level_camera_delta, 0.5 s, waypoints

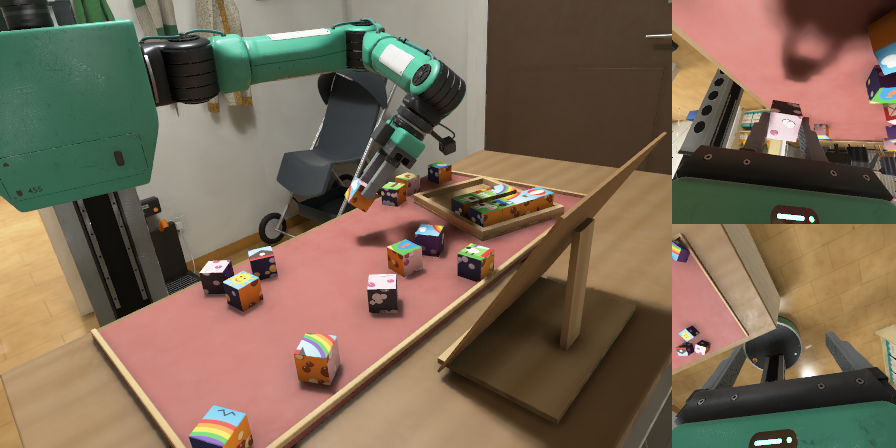R -500 55 373, 0 100 0, -89 0 -46, 110. L 25 279 773, -65 75 -10, 16 1 -99, 39. Base. Camera 385, -4 41 91, 99 11 0

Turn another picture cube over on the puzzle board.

R500500499500500500500 L477540512496465511499 B500500500
